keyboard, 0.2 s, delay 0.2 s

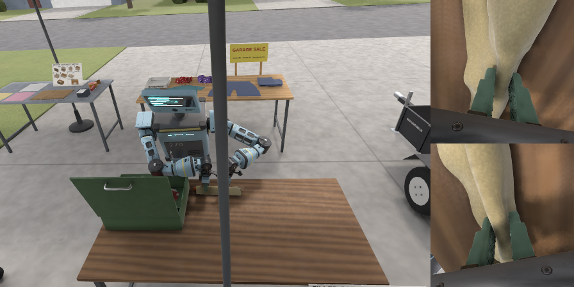R -118 1221 1281, -7 100 0, -4 -1 -100, 18. L 1 1219 1274, -22 98 2, -6 0 -100, 17. Base. Camera 1265, -3 56 83, 100 5 0

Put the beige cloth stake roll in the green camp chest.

R> r2 s1 x4 L> r2 x4
